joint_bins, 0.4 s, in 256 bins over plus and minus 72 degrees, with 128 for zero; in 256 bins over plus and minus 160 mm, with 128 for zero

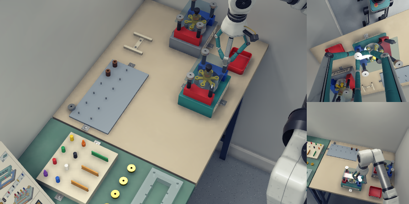R joints 93 81 -68 114 -83 108 170, 401 -366 142, 0 0 -100, 72 69 0, 20, tips 0 -16 199, 15 9 199, -15 8 199. Torso joints 285. Base. Camera 48 793 1439, 29 -53 -80, -85 -52 4

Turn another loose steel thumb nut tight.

128 128 128 128 128 128 103 35 128 117 131 142 136 133 114 135 132 128 128 128 128
